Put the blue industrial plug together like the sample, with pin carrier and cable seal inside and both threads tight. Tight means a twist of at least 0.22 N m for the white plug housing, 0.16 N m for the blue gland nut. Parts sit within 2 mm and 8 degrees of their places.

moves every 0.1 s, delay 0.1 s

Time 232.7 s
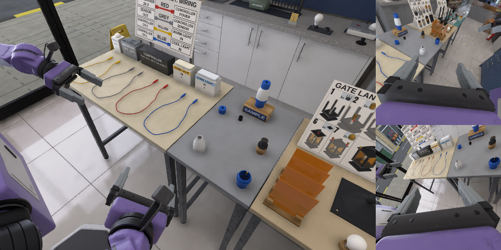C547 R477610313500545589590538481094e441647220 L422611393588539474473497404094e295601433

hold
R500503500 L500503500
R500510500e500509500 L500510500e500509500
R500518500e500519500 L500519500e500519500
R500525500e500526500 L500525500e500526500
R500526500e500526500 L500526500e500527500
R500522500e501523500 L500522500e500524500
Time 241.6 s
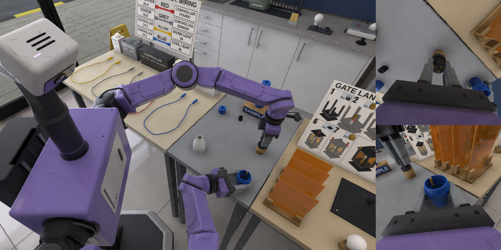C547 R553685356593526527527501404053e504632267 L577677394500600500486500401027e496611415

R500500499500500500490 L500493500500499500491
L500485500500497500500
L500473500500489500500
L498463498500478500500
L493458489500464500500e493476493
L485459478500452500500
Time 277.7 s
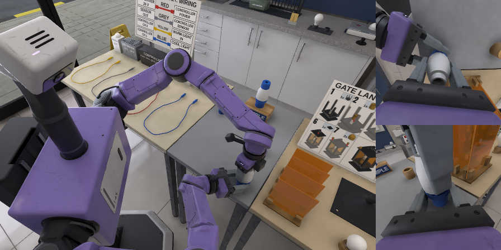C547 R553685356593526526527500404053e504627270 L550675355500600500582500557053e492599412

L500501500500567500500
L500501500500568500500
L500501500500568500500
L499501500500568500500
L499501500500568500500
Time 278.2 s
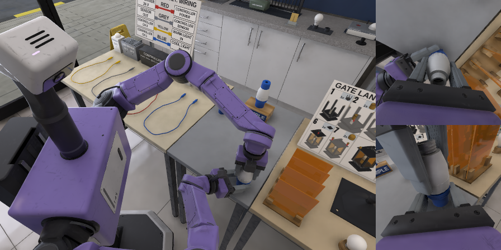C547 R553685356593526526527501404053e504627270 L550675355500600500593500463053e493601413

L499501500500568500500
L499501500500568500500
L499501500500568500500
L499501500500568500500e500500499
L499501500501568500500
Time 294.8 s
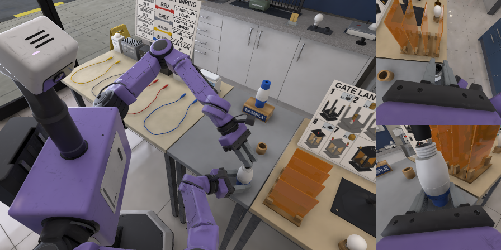C547 R553685356593526526527500404052e504627270 L552654353556565449432500427019e475609451

hold
hold
hold
L500502500
L500504500
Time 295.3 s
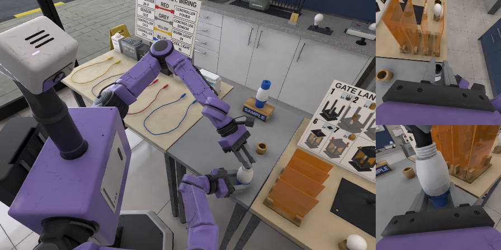C547 R553685356593526526527500404052e504627270 L552656353556565449432500427019e475609451

L500506500
L500506500
L500505500
hold
L500502500
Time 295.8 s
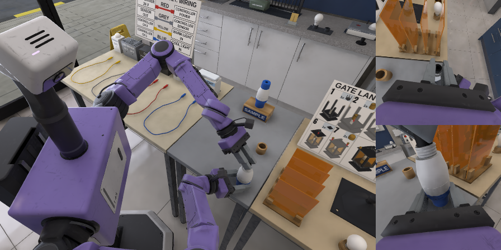C547 R553685356593526526527500404052e504627270 L552658353556565449432500427019e475610451

hold
hold
hold
L500500500500500500540
L500500500500500500540
L500500500500500500526
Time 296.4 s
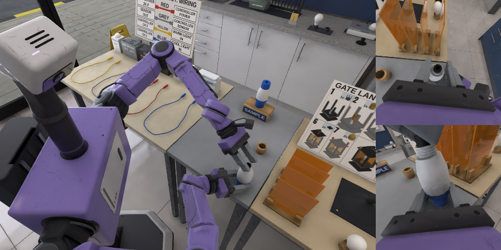C547 R553685356593526526527500404052e504627270 L552658353556565449432500427052e475610451

hold
L500495500
L500488500
L500481509500499502500
L498478524500497505500
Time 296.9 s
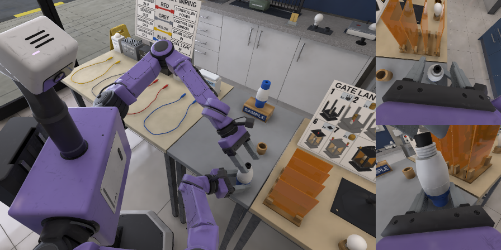C547 R553685356593526526527500404052e504627270 L552656353556565449432500427062e475610451

L497483543500494509500
L495495557500490515500
L494507566500486520500
L493515569501484522500
L493518569502483523500
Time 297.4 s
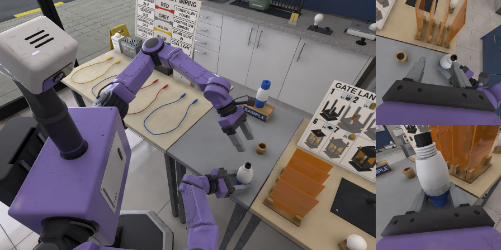C547 R553685356593526526527500404052e504627270 L550653377548576457446487417062e464612460

L493520569503482522500
L493521569504481522500
L493522569505480521500
L493523569506480521500
L493524569507479520500
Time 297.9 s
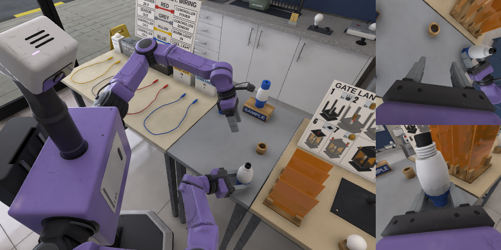C547 R553685356593526526527500404052e504627270 L547661404533589470473478406062e457614463

L493525569508479519500
L493525569508478518500
L493525568509478517500
L493525568510478516500
L493525564510479515500
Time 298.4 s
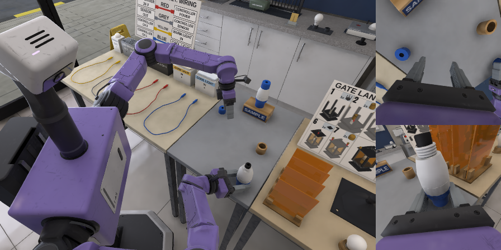C547 R553685356593526526527500404052e504627270 L544672433514598487509485402062e456615464

L493523559510482513500
L495518546508486509500
L497512530506491505500
L498507516
L499503507
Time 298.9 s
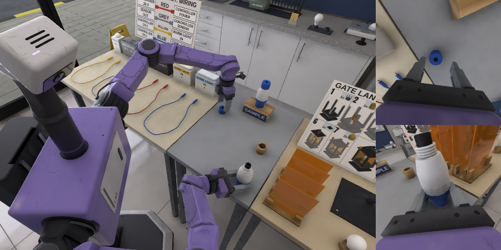C547 R553685356593526526527500404052e504627270 L542680454501600499532499405062e458615463

L500501503501500501500
L500500501
hold
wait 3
L500503500
L500506500
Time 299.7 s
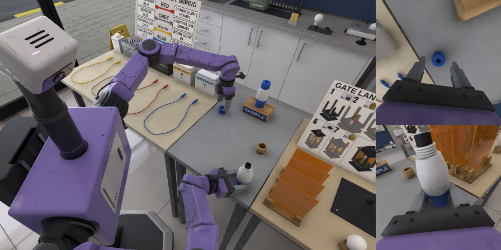C547 R553685356593526526527500404052e504627270 L542680455500600500532500405062e459615463

L500513500
L500518500
L500521500
L500519499
L500514499
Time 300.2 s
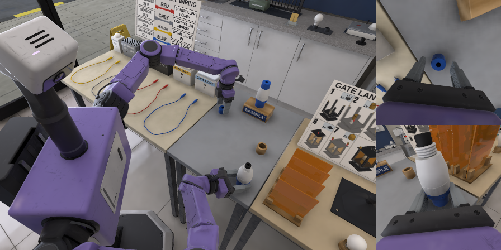C547 R553685356593526526527500404052e504627270 L542687455500600500532500405062e460617463

L500508499
hold
L500501500
hold
hold
L500500500500500500468
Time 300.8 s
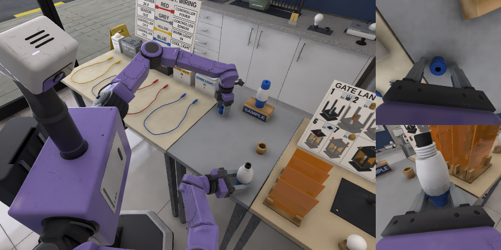C547 R553685356593526526527500404052e504627270 L542690455500600500532500405062e460618463

hold
hold
hold
L500495500
L500487500500499500500
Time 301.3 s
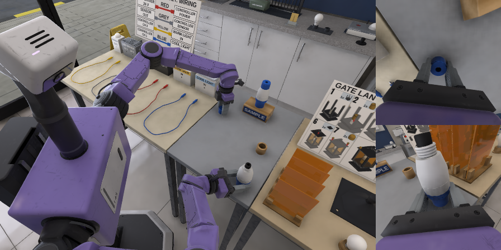C547 R553685356593526526527500404052e504627270 L542690455500600500532500405036e460617463

L500472497500496500490
L500457491500491500500e496490499
L501447481500483500500
L502444471500474500500
L504448460500467500500
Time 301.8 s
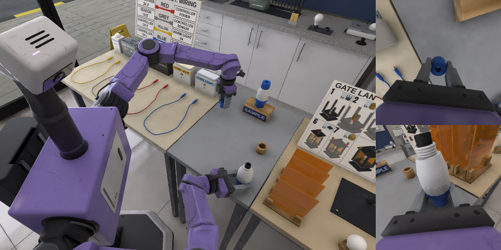C547 R553685356593526526527500404052e504627270 L542675451501600500545500410036e459614463

L504455451500464501500
L505464444500463501500
L505471439500463501500
L505478436500462500500
L505483435500462500500
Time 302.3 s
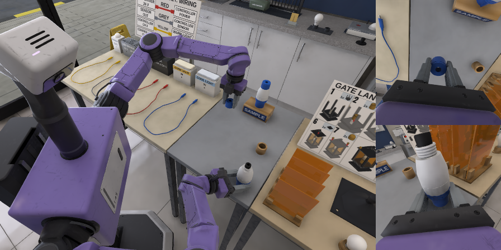C547 R553685356593526526527500404052e504627270 L544657429500600501585500447036e464606457

L505487434499462500500
L505490433499463500500
L505493433499463500500
L505495433500463500500
L506497432500462500500
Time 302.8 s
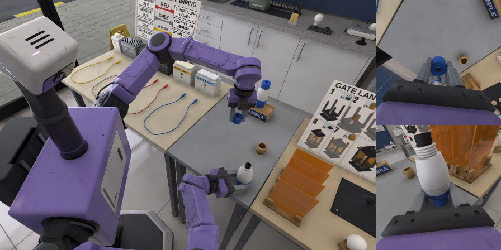C547 R553685356593526526527500404052e504627270 L546652400500600500600500500036e474600446

L506500432500462499500
L506501432499462499500
L506503433499463499500
L505504436499465499500
L505505442500470499500
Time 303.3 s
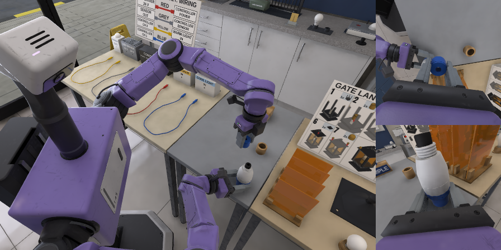C547 R553685356593526526527500404052e504627270 L549652368500600501581500558036e488599425

L504504454499478499500
L503503470499486500500
L502502485
hold
hold
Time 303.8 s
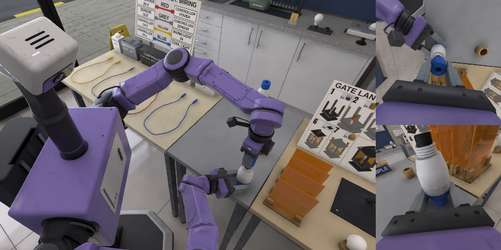C547 R553685355593526526527500404052e504627270 L550654355500600500567500574036e492600415

hold
L500502500
L500504500
L500508500
L500510501
L500512501
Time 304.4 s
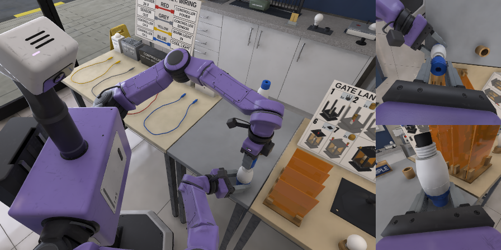C547 R553685356593526526527500404052e504627270 L550656355500600500567500574036e493601416

L500511500
L500510500
L500508500
L500505500
L500503500
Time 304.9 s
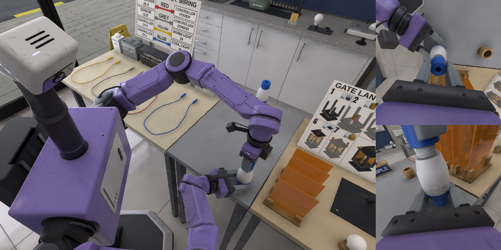C547 R553685355593526526527500404052e504627270 L550660355500600500567500574036e493603416

hold
hold
L500502500
L499501500
L500501500
L500501501
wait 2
L499501501
L498501501
L498501500
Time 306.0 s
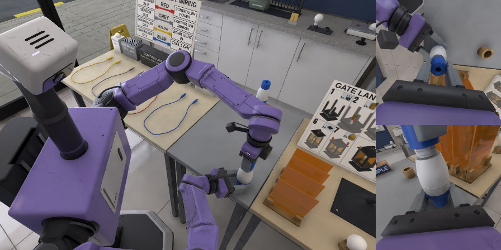C547 R553685356593526526527500404052e504627270 L550660355500600500567500574036e493603417

L499500499
hold
L500499498
L500500498
L501500498
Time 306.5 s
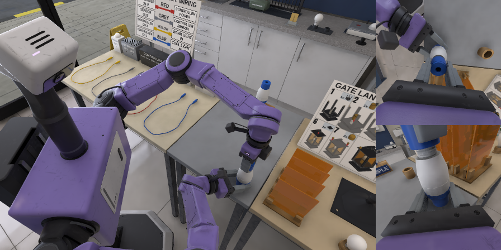C547 R553685356593526526527500404052e504627270 L550660355500600500567500574036e493603416

hold
L501500500
L501500501
hold
L501500501
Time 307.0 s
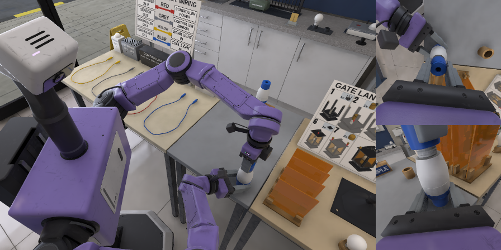C547 R553685355593526526527500404052e504627270 L550660355500600500567500574036e493603416

L500500501
hold
L499501500
hold
L499502500
hold
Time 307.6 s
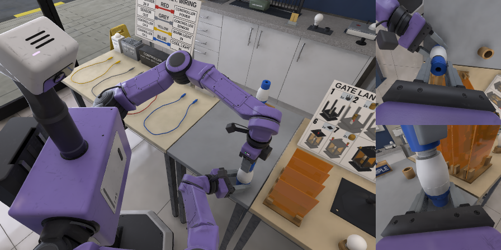C547 R553685356593526526527500404052e504627270 L550660355500600500567500574036e493603417

R500499500500500500500
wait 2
L500501500500511500500
L500501500500524500500
L500501500500542500500
L500501500500555500500
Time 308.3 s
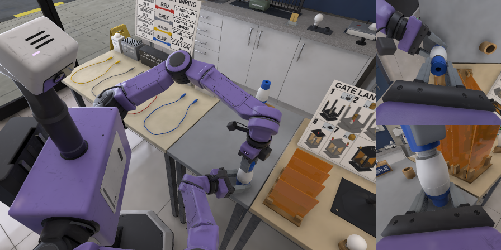C547 R553685356593526526527500404052e504627270 L550660355500600500583500556036e493603417

L500501500500564500500
L500501500500567500500
L500501500500568500500
L499501499500568500500
L499501499500568500500
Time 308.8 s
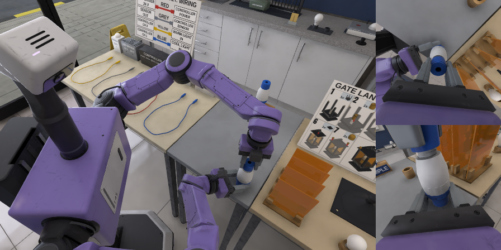C547 R553685356593526526527500404052e504627270 L550660355500600500596500472036e493603416

L499501500500567500500
L499501500500567500500
L499501500500567500500
L500501500500568500500
L500501500500568500500
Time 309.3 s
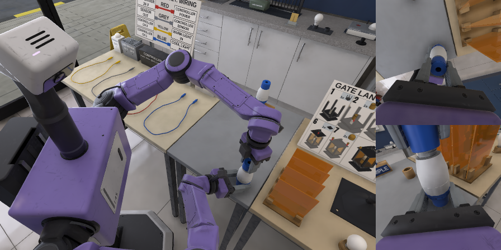C547 R553685356593526526527500404052e504627270 L550661355500600500517500401036e493602416

L499501500500567500500
L499501500500567500500
L499501500500567500500
L499501500500568501500
L500501500500567501500
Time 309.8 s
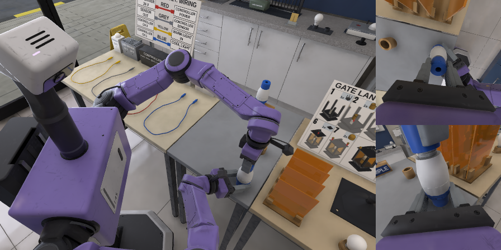C547 R553685356593526526527500404052e504627270 L550661355500600500433500426036e493602416

L500501500500567500500
L499501500500567500500
L499501500500568500500
L499501500500568500500
L500501500500567501500
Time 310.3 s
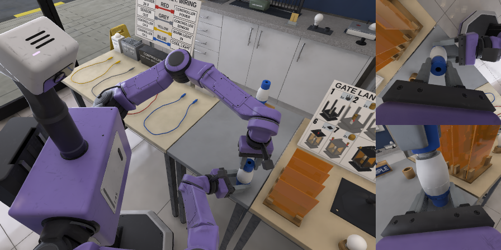C547 R553685356593526526527500404052e504627270 L550661355500600500404500528036e493601416

L500501500500567501500
L500501500500567500500
L499501500500568500500
L499501500500566500500
L499501500500556500500
